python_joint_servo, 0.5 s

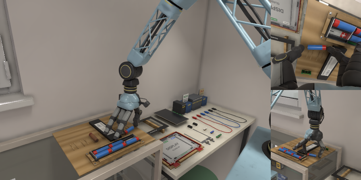R joints 15 35 18 114 -15 34 -84, 655 1 28, -1 4 -100, -11 99 4, 77, tips 0 -51 176, 30 125 157, 0 49 178, -30 125 157. Torso joints 646. Camera 106 544 465, 65 -69 -31, -73 -69 1
arm.servo_j([0.270, 0.615, 0.316, 1.987, -0.259, 0.587, -1.474])
arm.gripper.move(0.077)
arm.move_thumb(0.000, -0.051, 0.176)
arm.move_index(0.030, 0.125, 0.157)
arm.move_middle(0.000, 0.049, 0.178)
arm.move_ring(-0.030, 0.125, 0.157)
torso.move(0.646)

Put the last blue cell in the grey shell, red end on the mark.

arm.servo_j([0.269, 0.617, 0.315, 1.987, -0.260, 0.585, -1.474])
arm.gripper.move(0.062)
arm.move_thumb(0.000, -0.043, 0.176)
arm.move_index(0.030, 0.126, 0.156)
arm.move_middle(0.000, 0.042, 0.178)
arm.move_ring(-0.030, 0.126, 0.156)
